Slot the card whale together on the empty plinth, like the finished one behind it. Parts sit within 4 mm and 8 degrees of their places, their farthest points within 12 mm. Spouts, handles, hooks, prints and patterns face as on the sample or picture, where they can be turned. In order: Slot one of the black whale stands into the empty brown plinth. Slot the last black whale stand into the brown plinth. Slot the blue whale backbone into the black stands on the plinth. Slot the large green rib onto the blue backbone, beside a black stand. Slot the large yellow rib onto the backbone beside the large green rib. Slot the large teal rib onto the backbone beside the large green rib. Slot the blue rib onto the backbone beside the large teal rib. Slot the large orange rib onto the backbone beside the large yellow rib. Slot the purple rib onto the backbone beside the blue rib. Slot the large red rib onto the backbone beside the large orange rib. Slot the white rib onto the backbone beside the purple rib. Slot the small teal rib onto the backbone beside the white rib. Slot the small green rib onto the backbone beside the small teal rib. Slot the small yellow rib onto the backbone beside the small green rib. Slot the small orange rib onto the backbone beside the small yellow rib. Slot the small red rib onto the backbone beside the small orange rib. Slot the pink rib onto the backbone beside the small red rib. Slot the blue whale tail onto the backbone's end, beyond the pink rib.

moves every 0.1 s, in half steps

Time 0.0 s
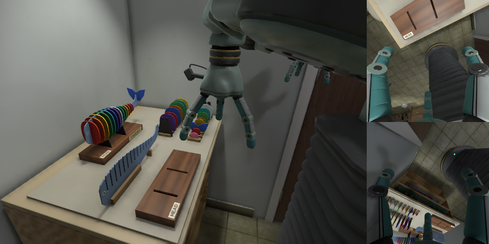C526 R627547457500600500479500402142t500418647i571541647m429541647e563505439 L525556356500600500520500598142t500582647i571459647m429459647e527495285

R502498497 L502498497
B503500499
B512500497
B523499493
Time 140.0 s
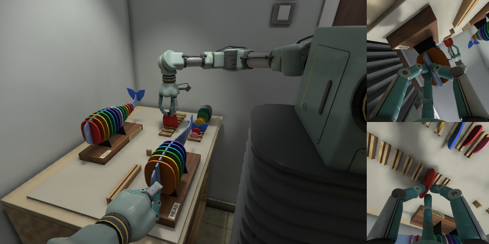C526 R488595472500600500471500404011t500487647i511506647m487508647e559533476 L488591342528536589405501530000t500512645i505497645m495498645e510554232

Rt500506500i495497500m505497500
Rt500500499i499499499m506497499
Rm506496499
Rm506496499
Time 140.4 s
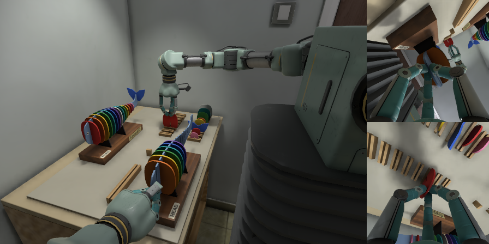C526 R488595472500600500471500404005t500487647i508506647m492505647e559533476 L488591342528536589405501530000t500511645i505497645m495498645e510554232

Rt500512495i488493494m509494494
Rt500521490i478487486m517489486
Rt500527484i471483476m525484477
Ri475483478m523483478
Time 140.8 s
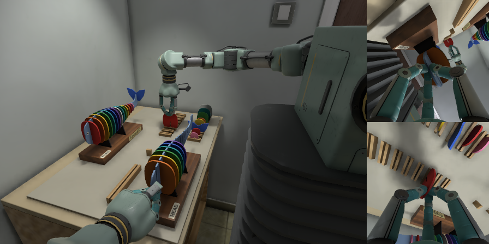C526 R488595472500600500471500404000t500491646i504505645m495505646e559533476 L488591342528536589405501530000t500512645i505497645m495498645e510554232

R501488498t500524485i475483478m525484478
R501472498t500523486
R501444491
R501418477
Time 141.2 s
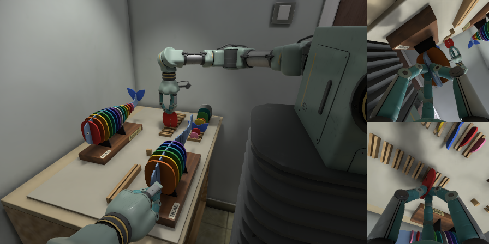C526 R488592471500600500471500404000t500491646i505504646m495504646e559532477 L488591342528536589405501530000t500511645i505497645m495498645e510554232

R502400451
R504396423
R503400399
R503410381
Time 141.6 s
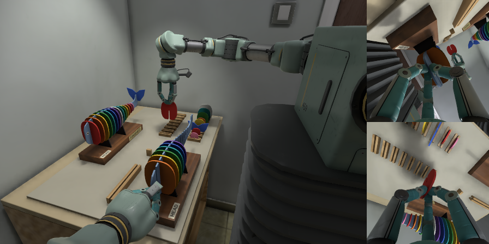C526 R488576462499600500471500404000t500491646i505504646m495504646e558523476 L488591342528536589405501530000t500512645i505498645m495498645e510554232

R502420371
R502430364
R504436362
R503440360
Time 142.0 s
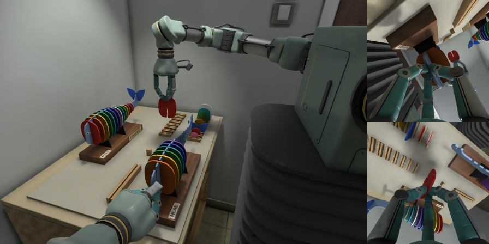C526 R488563438500600500471500404000t500491646i505504646m495504646e551513472 L488591342528536589405501530000t500512645i505497645m495498645e510554232

R503444360
R502446357
R504450358
R504450355
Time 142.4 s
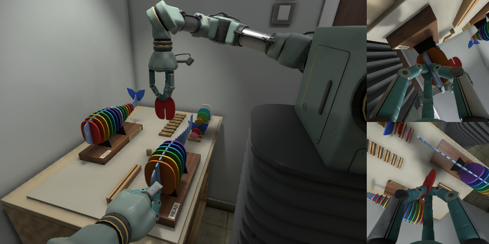C526 R488556418500600500471500404000t500491646i505504646m495504646e542504463 L488591342528536589405501530000t500512645i505497645m495498645e510554232

R505452356
R504452355
R502454357e440456404
R504456355
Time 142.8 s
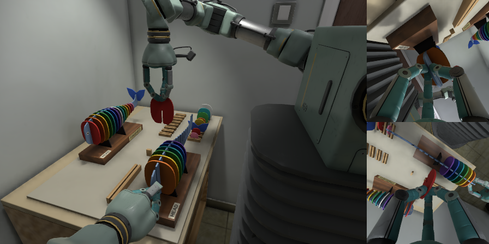C526 R488548392500600501471501404000t500491646i505504646m495504646e532495449 L488591342528536589405501530000t500512645i505498645m495498645e510554232

R504462355
R505466354
R505474354
R505486354
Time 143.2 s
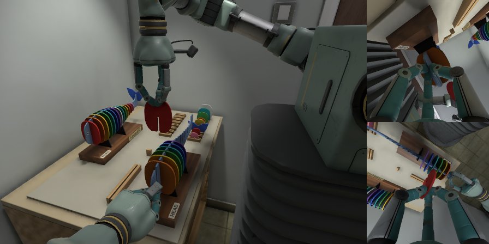C526 R488543368500600501471501404000t500491646i505504646m495504646e524488431 L488591342528536589405501530000t500512645i505498645m495498645e510554232

R504504365
R505524382
R504542411
R504550445e474546456
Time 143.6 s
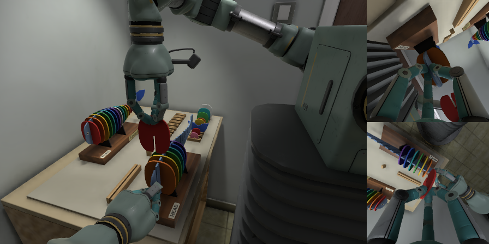C526 R488546351500600501471501404000t500491646i505504646m495504646e518487414 L488591341528536589405501530000t500512645i505498645m495498645e510554232

R502546472
R502534489
R503518499
hold
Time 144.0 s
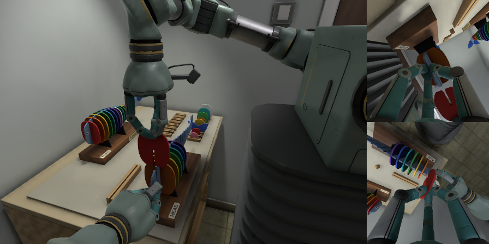C526 R488553347500600500471500404000t500491646i505504646m495504646e516493412 L488591342528536589405501530000t500511645i505497645m495498645e510554232

R503500502
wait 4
R503498502
hold
hold
R502500501501498498500
R501504498504498498500
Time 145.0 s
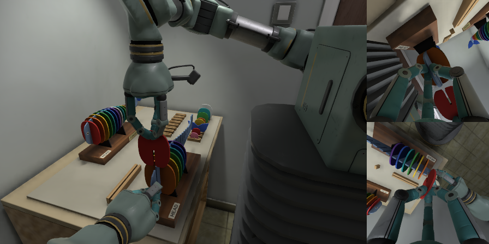C526 R488553347500600500471501404000t500491646i505504646m495504646e516493412 L488591342528536589405501530000t500512645i505497645m495498645e510554232

R501514498
R504524498
R504536501
R504546501
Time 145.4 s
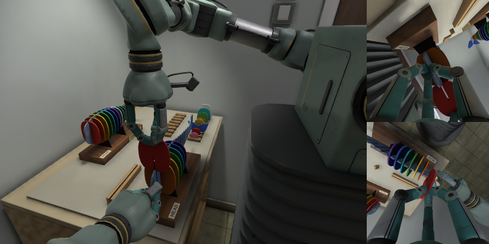C526 R488558347501600502472502404000t500491646i505504645m495504646e515495411 L488591341528536589405501530000t500512645i505497645m495498645e510554232

R503552502
R503554502
R503552502
R503546502
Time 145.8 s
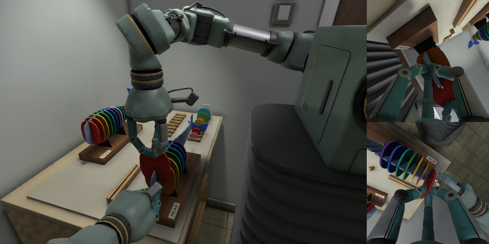C526 R488566347501600502472502404000t500491646i505504645m495504646e514501411 L488591341528536589405501530000t500512645i505498645m495498645e510554232

R504542501
R504538501
R504536501
R503532502
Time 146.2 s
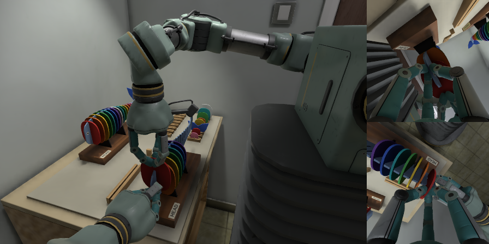C526 R488572347501600502472502404000t500491646i505504645m495504646e513505411 L488591341528536589405501530000t500512645i505498645m495498645e510554232

R503522502
hold
hold
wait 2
Rt500512493i486491490m514491490
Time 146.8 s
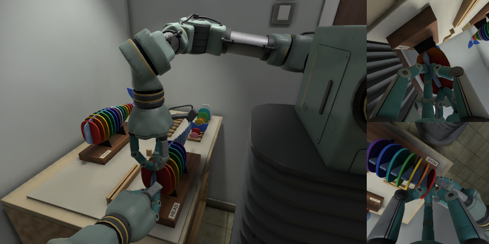C526 R488574347501600502472502404000t500490647i505505646m495504646e512507411 L488591341528536589405501530000t500512645i505498645m495498645e510554232

R503498502t500499500i499500500m501500500
Rt500498500i501501500m499501500
R503494502499500502500t500498500i502501500m498501500
R502484501489500505500t500497500i503501499m498501499
R502470501478500507500t500492500i507503500m493503500
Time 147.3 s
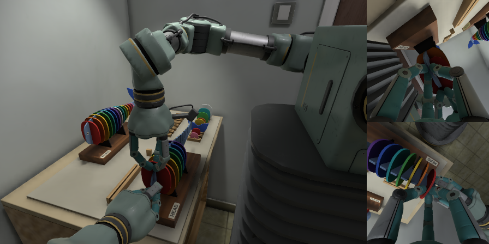C526 R488573347500600501472501404006t500487647i507506646m492506646e513507412 L488591341528536589405501530000t500511645i505497645m495498645e510554232

R499462497470500509500t500490500i509504500m492504500
R500462493466500511500t500494500i508503501m492503500
R500472490464500510500t500499500
R501486488467502509500t500501500
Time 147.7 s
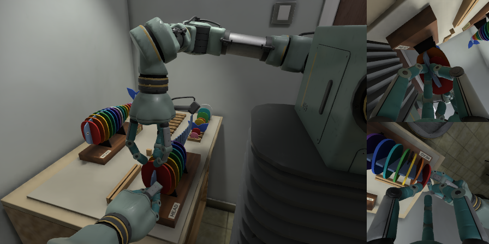C526 R488568345495599484472483405023t500479647i516510646m484510646e514510421 L488591342528536589405501530000t500512645i505498645m495498645e510554232

R501504491477502506500
R502518494i501500500
R502526497494500501500
R503530499e499540502
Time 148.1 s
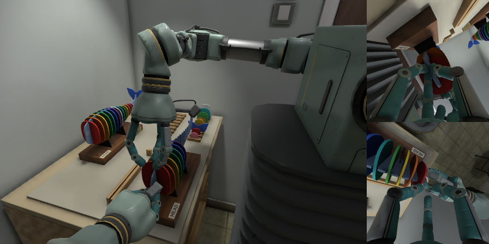C526 R487569343492596474472473408022t500482646i517510646m483510646e515515425 L488591341528536589405501530000t500512645i505498645m495498645e510554232

R502530501
R503526502
Rt500497501
R503506502
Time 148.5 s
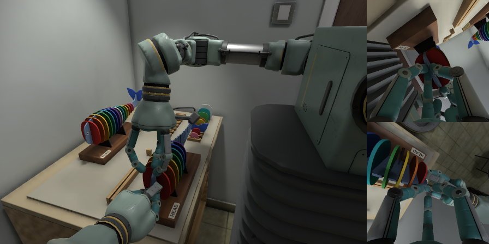C526 R487573343492596473472472408022t500483646i517510646m483510646e515520425 L488591341528536589405501530000t500512645i505498645m495498645e510554232

R503482502t500496502
R502456504t500495502
R505422511t500495502
R509400523t500499500
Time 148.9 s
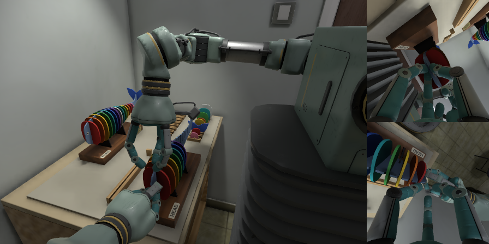C526 R487568344492596474472472408025t500478647i517510646m483510646e515516426 L488591342528536589405501530000t500511645i505497645m495498645e510554232

R519398551t500502499
R526410580
R534434607503500499500
R539458625506500499500
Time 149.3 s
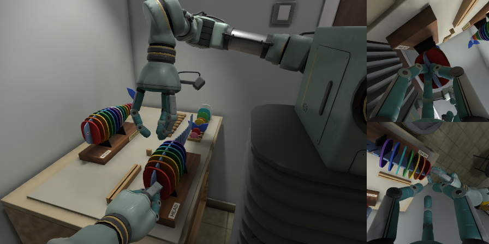C526 R490554354492596474472473408024t500480646i517510646m483510646e520504435 L488591342528536589405501530000t500511645i505497645m495498645e510554232

R542480634508500498500e560492604
R542496637508500498500
R541508639509500497500
R541516639509500497500
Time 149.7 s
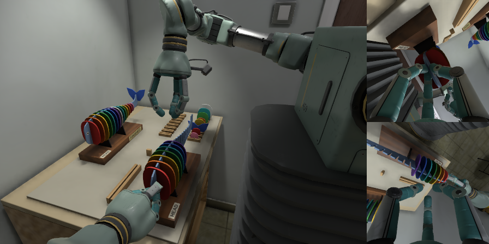C526 R497552375493597478472476407023t500480646i517510646m483510646e531503452 L488591342528536589405501530000t500511645i505497645m495498645e510554232

R542522637509500497500
R542526637508500496500
R544530636508500496500
R541532636509500497500
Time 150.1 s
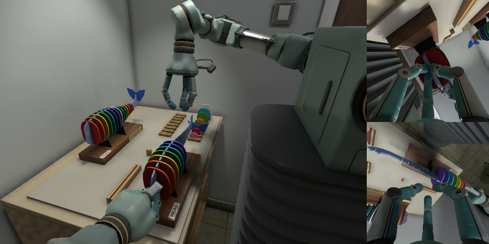C526 R503556398495598482471481406023t500480646i517510646m483510646e545507467 L488591342528536589405501530000t500511645i505497645m495498645e510554232

R542534634
R540536633508500498500
R541538632508500498500
R540540633509500497500
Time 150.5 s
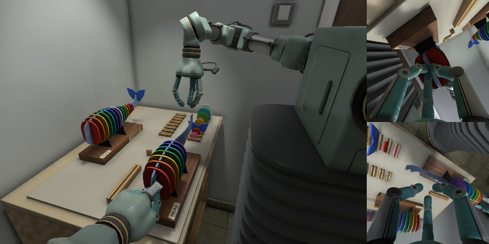C526 R510562419496599486471485405023t500480646i517510646m483510646e561512478 L488591342528536589405501530000t500512645i505498645m495498645e510554232

R540540633509500497500
R542540634509500497500
R541540632508500498500
R541540632508500498500
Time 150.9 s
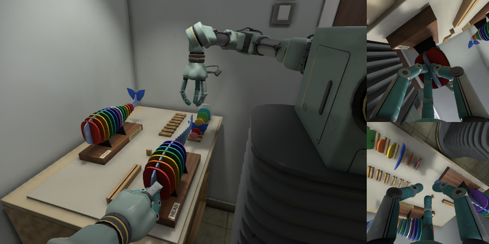C526 R516569441497599490471490405023t500480646i517510646m483510646e577517484 L488591342528536589405501530000t500511645i505498645m495498645e510554232

R541540632508500498500
R540540633509500497500
R540540633509500497500
R540540633509500497500
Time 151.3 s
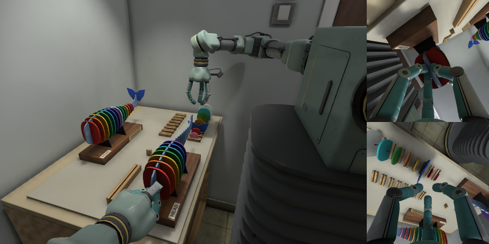C526 R522576462499600495471494404023t500480646i517510646m483510646e590521487 L488591342528536589405501530000t500512645i505498645m495498645e510554232

R541540632508500498500
R541540632508500498500
R541540629
R539542625506500499500
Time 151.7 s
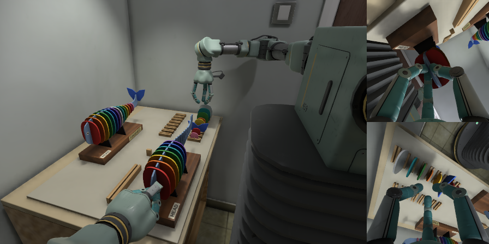C526 R529583483500600498471498404023t500480646i517510646m483510646e599523488 L488591342528536589405501530000t500512645i505498645m495498645e510554232

R536544611
R529544592
R521542565
R514540541
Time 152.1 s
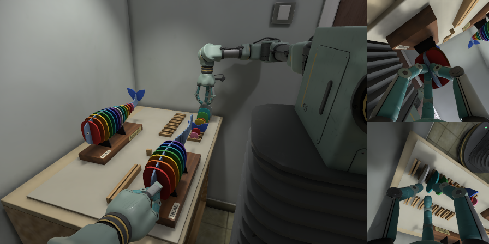C526 R533590499500600499471499404023t500480646i517510646m483510646e603525488 L488591342528536589405501530000t500511645i505497645m495498645e510554232

R508530520
R503520507
hold
R501502498
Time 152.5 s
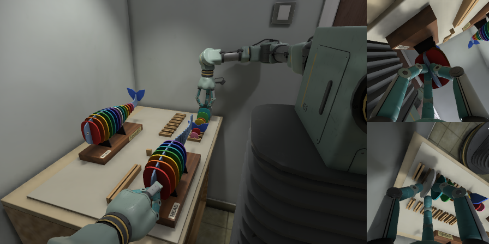C526 R534595503500600500471500404023t500480646i517510646m483510646e603526488 L488591342528536589405501530000t500511645i505497645m495498645e510554232

hold
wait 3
R501496496
hold
hold
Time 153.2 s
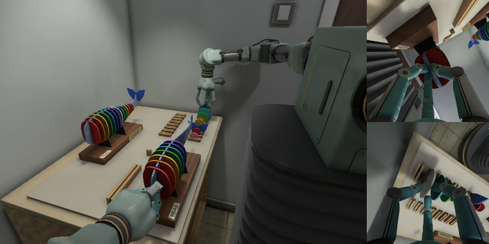C526 R534595502500600500471500404023t500480646i517510646m483510646e603526488 L488591342528536589405501530000t500511645i505497645m495498645e510554232

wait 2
Rt500504500i496498500m503498500
hold
Rt500504500i496498500m504498500
Rt500504500i496497500m504498500
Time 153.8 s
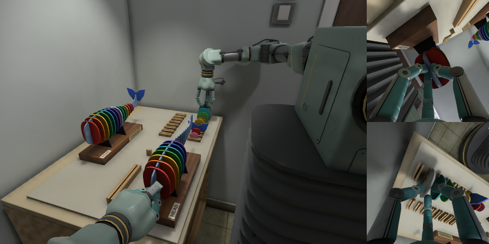C526 R534595502500600500471500404016t500484646i514508647m486508646e603526488 L488591342528536589405501530000t500511645i505497645m495498645e510554232

Rt500504500i496497500m504498500
Rt500504500i496497500m504498500
Rt500504500i495498500m504498500
Rt500501500i499500500m504498500
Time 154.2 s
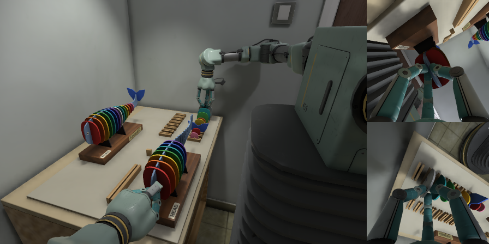C526 R534595502500600500471500404008t500488647i510506647m490506647e603526488 L488591342528536589405501530000t500512645i505497645m495498645e510554232

Rt500499500m504497500
Rm504497500
R502498497t500502499i498498499m501499499
Rt500511495i488492493m510494493
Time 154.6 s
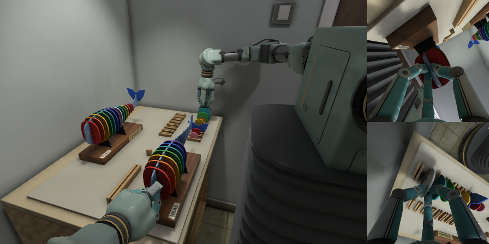C526 R534595502500600500471500404006t500487647i509506647m493505647e603526488 L488591342528536589405501530000t500511645i505497645m495498645e510554232

Rt500520489i478487484m519488484
Rt500524485i473484478m525484478
R501486498t500522486i476485479
R501470498i475485479
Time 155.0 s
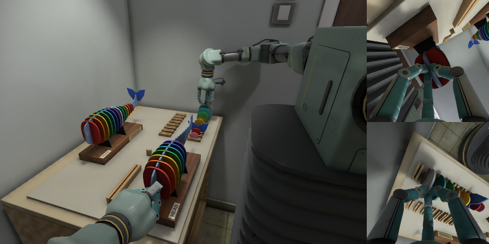C526 R534595502500600500471500404000t500490646i505504645m495504645e603526488 L488591342528536589405501530000t500511645i505497645m495498645e510554232

R499442494t500521487
R498412489
R495388472
R488374453
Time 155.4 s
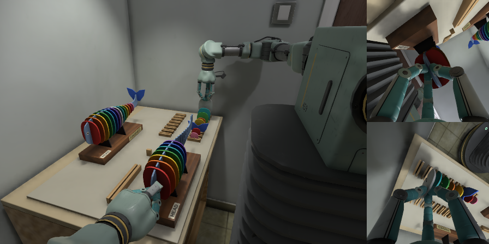C526 R534584501500600500471500404000t500490646i505504645m495504645e603524488 L488591342528536589405501530000t500511645i505497645m495498645e510554232

R482376430
R477384409
R472400392
R468414379
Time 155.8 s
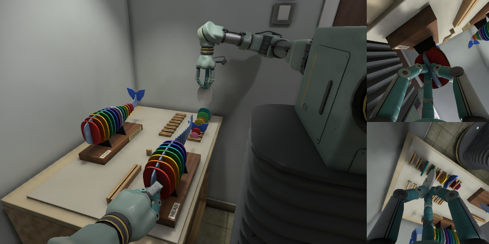C526 R531567491500600500471500404000t500490646i505504645m495504645e600519488 L488591342528536589405501530000t500511645i505497645m495498645e510554232

R465430370
R462442363
R461454361
R461462358
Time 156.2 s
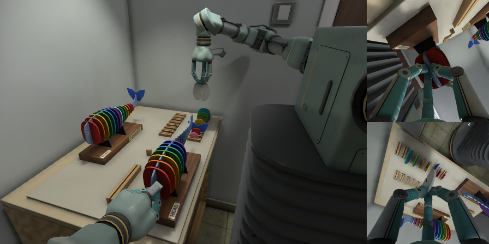C526 R524555467500600500471500404000t500490646i505504645m495504645e589514487 L488591342528536589405501530000t500511645i505497645m495498645e510554232

R462468356
R460474355
R461478353
R461482353
